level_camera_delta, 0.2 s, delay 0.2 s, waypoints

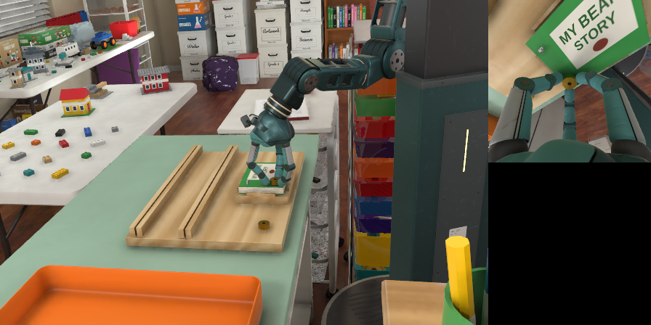R 33 498 1071, 0 100 0, 98 0 18, 24, tips 0 -22 152, 18 10 153, -16 9 153. Base. Camera 1340, -3 39 92, 100 8 0

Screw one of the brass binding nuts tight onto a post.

R499500501500484500481t500508497i489494495m511494494 B500500500
